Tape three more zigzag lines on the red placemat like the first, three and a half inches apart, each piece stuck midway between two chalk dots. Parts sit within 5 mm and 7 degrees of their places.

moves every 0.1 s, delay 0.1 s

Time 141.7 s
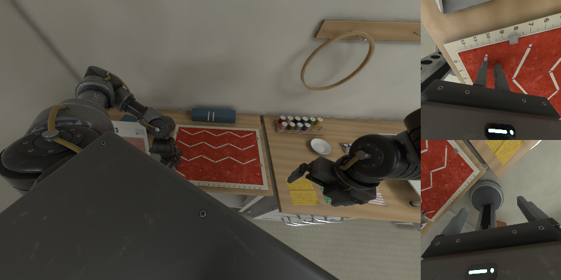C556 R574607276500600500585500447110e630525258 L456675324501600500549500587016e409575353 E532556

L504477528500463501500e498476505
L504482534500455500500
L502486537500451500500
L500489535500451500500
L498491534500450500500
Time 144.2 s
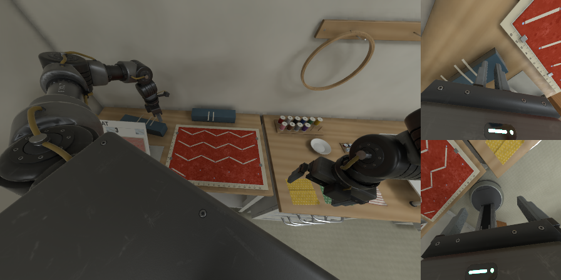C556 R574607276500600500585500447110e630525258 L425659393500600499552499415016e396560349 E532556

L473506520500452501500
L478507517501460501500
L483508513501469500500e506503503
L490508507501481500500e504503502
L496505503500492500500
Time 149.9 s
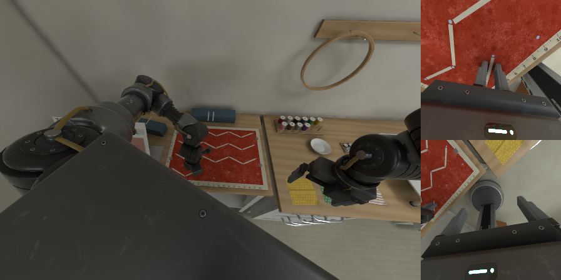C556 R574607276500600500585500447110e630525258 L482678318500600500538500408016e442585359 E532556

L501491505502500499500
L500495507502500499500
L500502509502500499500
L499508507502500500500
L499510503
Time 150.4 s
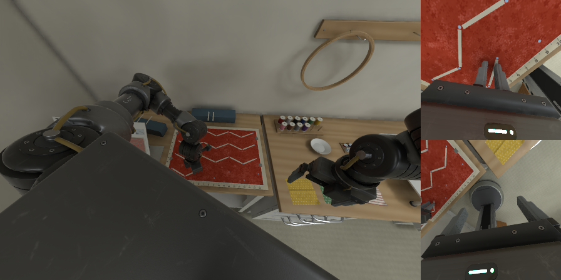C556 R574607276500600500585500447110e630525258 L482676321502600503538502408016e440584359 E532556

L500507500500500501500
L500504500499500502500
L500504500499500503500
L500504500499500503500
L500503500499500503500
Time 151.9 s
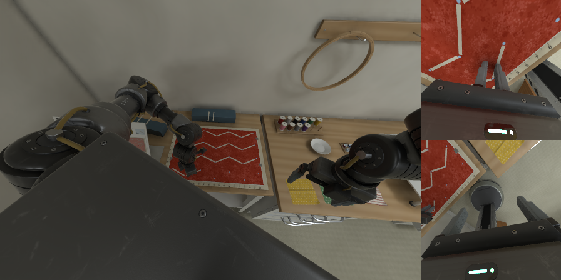C555 R574607276500600500585500447110e630525258 L475678319498600502538502408016e436586358 E532556

L501503501502500497500
L500499500
L499496500
L493496497
L488499495e489498500
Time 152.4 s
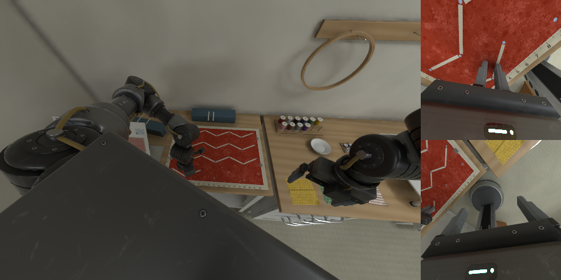C556 R574607276500600500585500447110e630525258 L474677318501600504538503408016e434586357 E532556

L489503495
L495506498499500500500
L499506500
hold
hold
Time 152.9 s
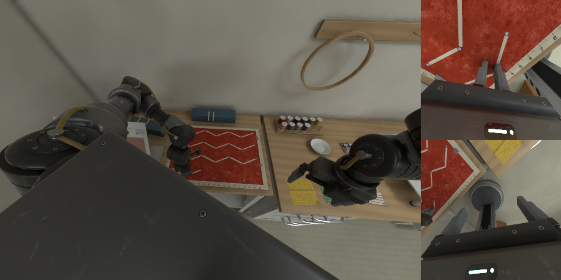C556 R574607276500600500585500447110e630525258 L471678317501600503538502408016e430586357 E532556

hold
hold
L500495500499500501500
L500487502498499501500
L500477513498497500500
L499473527499495500500
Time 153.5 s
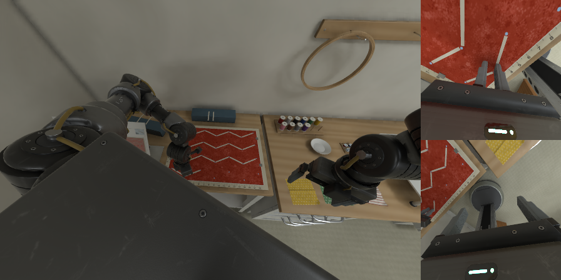C556 R574607276500600500585500447110e630525258 L471674317500600500539500408016e431584358 E532556

L497475543500492500500
L494479556500489500500
L491483564500486500500
L489486565500486500500e473475495
L486489564500486500500e478479495
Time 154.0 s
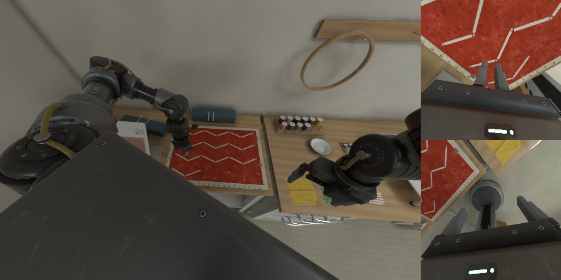C556 R574607276500600500585500447110e630525258 L468663342500600500555500416016e417569358 E532556

L482491564500485500500e482483495
L477492562500485500500
L472494560501485500500
L466495557501484500500
L461496553501484500500
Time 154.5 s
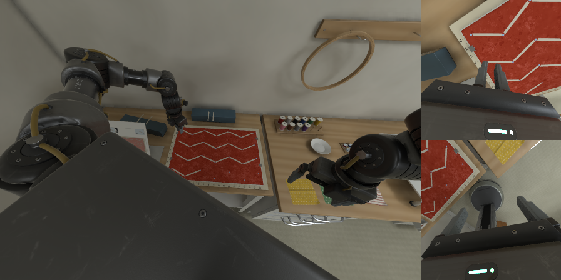C556 R574607276500600500585500447110e630525258 L457659374501600500574499433016e407561356 E532556

L454497548501484500500
L450499542500485501500
L444501536500485501500e491497495
L442502531501486500500
L438504525501487500500
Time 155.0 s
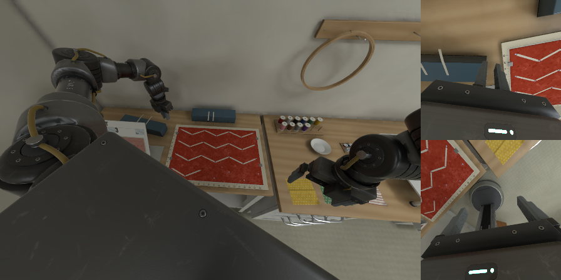C556 R574607276500600500585500447110e630525258 L432659396501600499590499456016e402560353 E532556

L439507519501488501500
L448509513500490501500
L460510508500493501500
L478508504501496500500
L491506501
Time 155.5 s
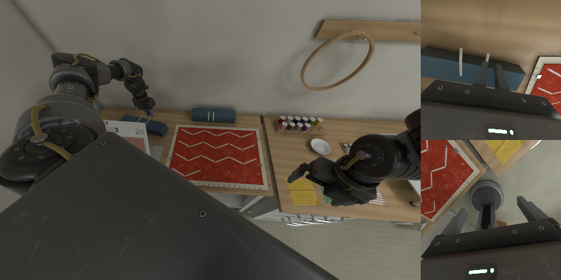C556 R574607276500600500585500447110e630525258 L407663404500600500596499472016e400563351 E532556

hold
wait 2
L500500500
hold
L500504500499500501500
L500511499
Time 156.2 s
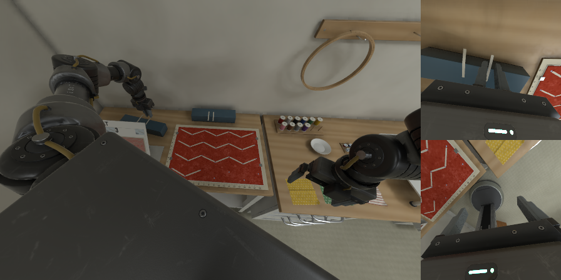C556 R574607276500600500585500447110e630525258 L405664404501600501596500473016e399563350 E532556

L500514499499500501497
L500512499500500500496
L500507500
L500502500500500500497
hold
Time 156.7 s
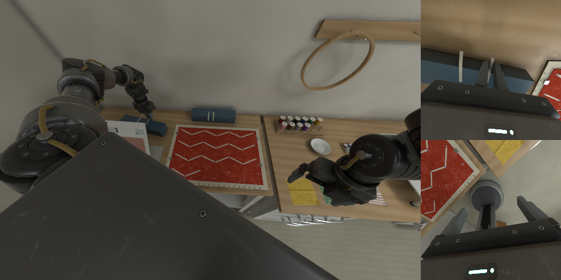C556 R574607276500600500585500447110e630525258 L405669404500600500596500473012e402567351 E532556

L501499500500500500497
hold
L500500500
L500496500
L500489500
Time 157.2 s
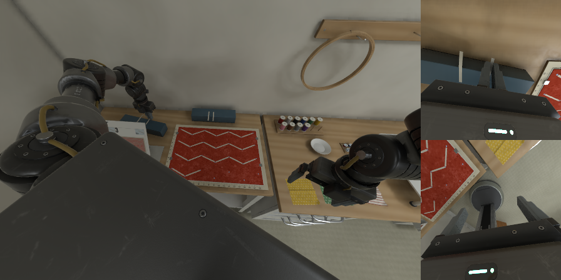C556 R574607276500600500585500447110e630525258 L406669404500600499596500473006e402567352 E532556

L507483497500503500500
L518480491500508500500
L533481483500514500500e488482495
L548485476500520500500e493484498
L557490471500524500500
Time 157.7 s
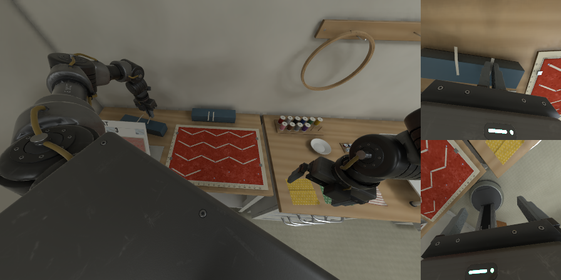C556 R574607276500600500585500447110e630525258 L412661401500600500593500463006e398561350 E532556

L560493468499526500500
L560495467499526500500
L560497465499526500500
L557499463500526499500e519500511
L556500461500526499500e524499513
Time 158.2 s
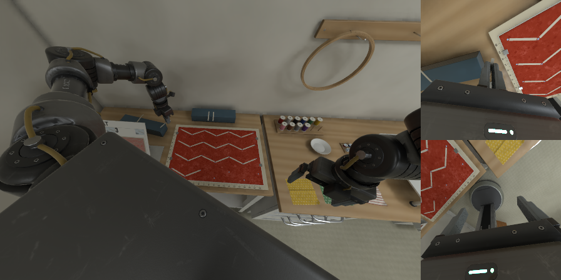C556 R574607276500600500585500447110e630525258 L442658385499600500568501427006e401559352 E532556

L555501459499527500500
L553502457499527500500
L551503454499527500500
L548504452500527500500
L546505449500527500500e547509513
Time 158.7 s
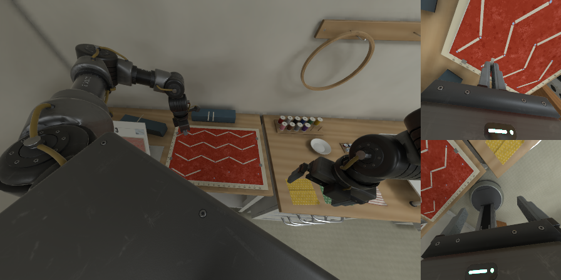C556 R574607276500600500585500447110e630525258 L469658364499600500527500404006e416561359 E532556

L543506447500526500500e552511511
L539508446499526500500e555514507
L537510443499526500500e560518503
L533512441499525500500e562522498
L529515439500525499500e566520494
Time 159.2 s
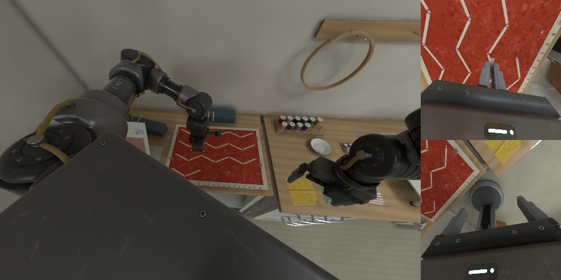C556 R574607276500600500585500447110e630525258 L490662337499600500481500402006e443567364 E532556

L523518445500522499500e564516490
L515520458500516500500e550516488
L509518473499509500500
L503512488500504500500
L500506497
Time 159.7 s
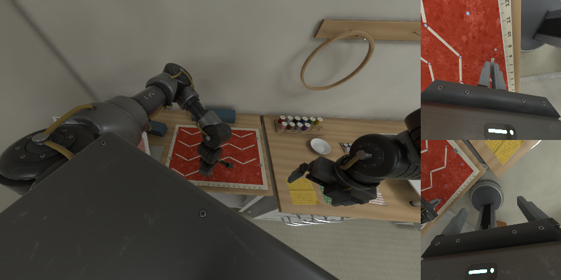C556 R574607276500600500585500447110e630525258 L500671313500600501450500413006e470577359 E532556

hold
hold
hold
L500507500499500500500
L500514501
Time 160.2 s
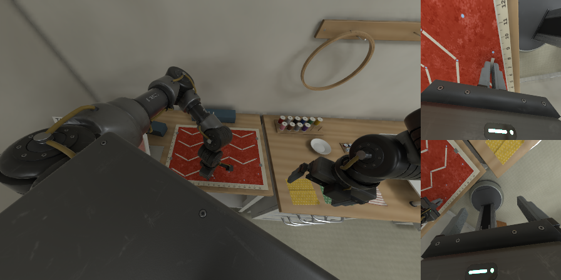C556 R574607276500600500585500447110e630525258 L501672312500600501449501414006e471578359 E532556

L499515501499500500500
L500510501499500500510
L500505500
hold
hold
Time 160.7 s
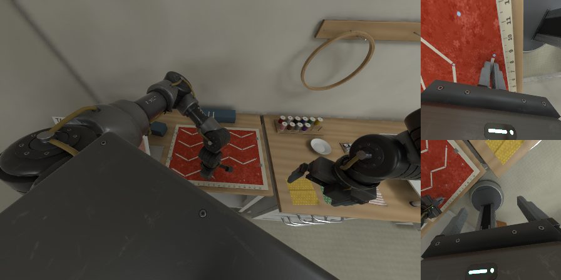C556 R574607276500600500585500447110e630525258 L501678313499600499449499414006e468582358 E532556

L500499500
L502494501501500499500
L504491502501500498500
L507495504501500497500
L508502506501500497500
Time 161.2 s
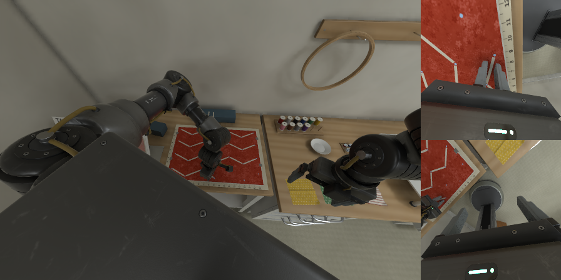C556 R574607276500600500585500447110e630525258 L502676313501600500449500414016e469581358 E532556

L505508505
L502510502
L500507500500500501500
L500504500501500502500
L500503500502500503500
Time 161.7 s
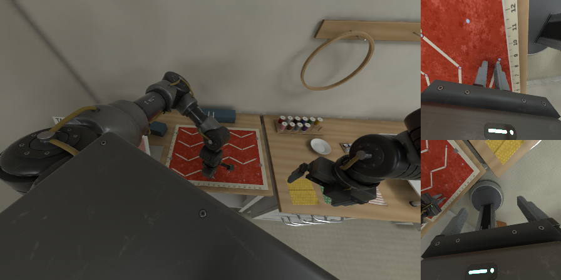C556 R574607276500600500585500447110e630525258 L504678315503600501449502414016e468582358 E532556

L500503500502500503500
hold
L500503500501500501500
L499499500
L496495502
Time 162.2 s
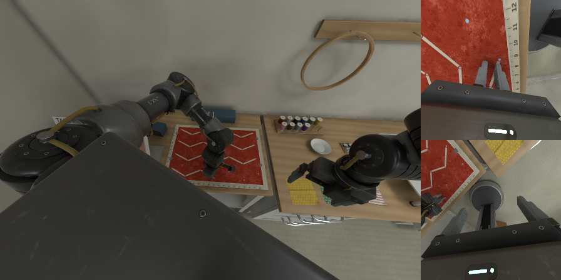C556 R574607276500600500585500447110e630525258 L504678315499600503449502414016e472582357 E532556

L486495508
L477498513
L481504511
L491508505
L499507501499500499500
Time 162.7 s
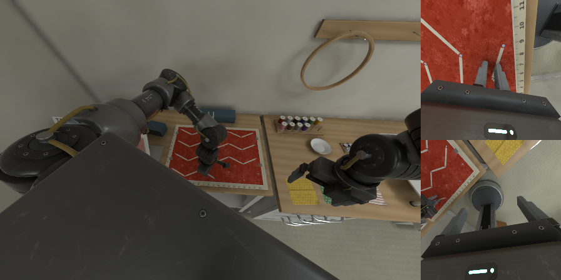C556 R574607276500600500585500447110e630525258 L497677319499600503449502414016e464581359 E532556

L500504499499500498500
L500503499498500497500
L500503500498500496500
L500499500e493497502
L498496501
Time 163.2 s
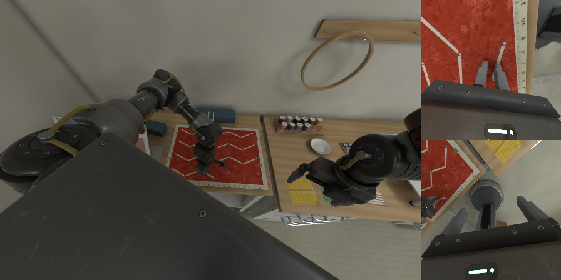C556 R574607276500600500585500447110e630525258 L497678319503600501449502414016e458581360 E532556

L494496504
L489499506
L490503505
L495506502500500501500
L499505501
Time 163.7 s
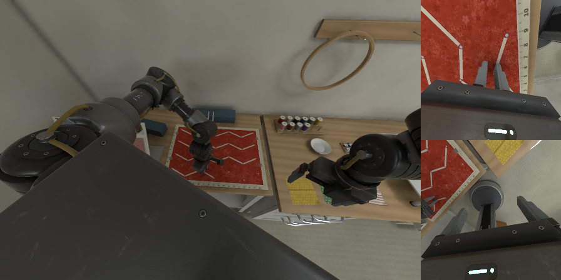C556 R574607276500600500585500447110e630525258 L493677321504600501449502414016e453580361 E532556

hold
hold
hold
hold
L500495500500500501500
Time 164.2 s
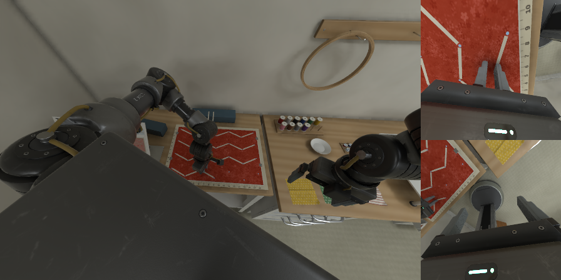C556 R574607276500600500585500447110e630525258 L493678321502600501449502414017e454580361 E532556

L500487502499499502500
L497478511499496502500
L491474524499491501500
L483476538500485500500
L476481549500481500500
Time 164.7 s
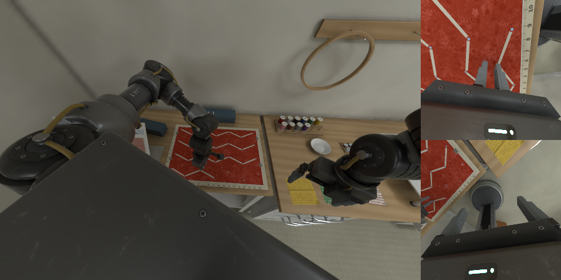C556 R574607276500600500585500447110e630525258 L491670325500600500454500411016e451573363 E532556

L472485555500479500500e449474500
L470488555500478500500
L468489554500477500500
L466491552500476500500
L463492550500476500500
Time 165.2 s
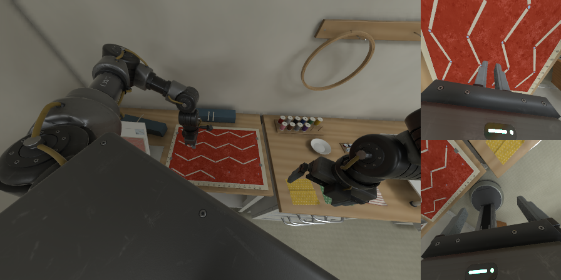C556 R574607276500600500585500447110e630525258 L478663352500600499489499401016e426562362 E532556

L460493549500476500500
L457495547501476500500e470492489
L455496544501476501500e475492490
L452496542501475501500e477494490
L451496539500475500500
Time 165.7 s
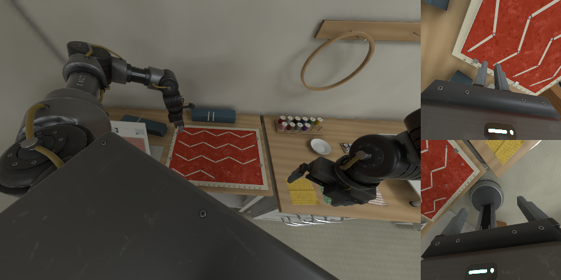C556 R574607276500600500585500447110e630525258 L457660376501600499531499405016e410558357 E532556

L449497536500476500500
L446498534500476500500
L445500531501476501500
L443500529501476501500
L442501526500476500500e494501495
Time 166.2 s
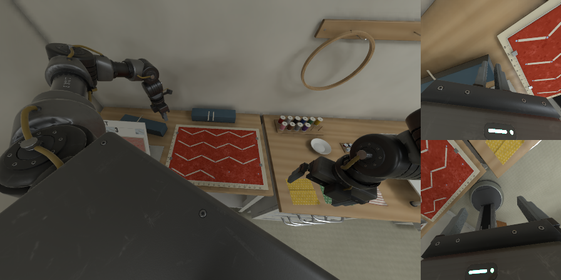C556 R574607276500600500585500447110e630525258 L431658394501600499568499427016e400557352 E532556

L442502523500477500500
L441504521501477501500
L441507518501478501500
L451508513502482501500
L464509509503487501500
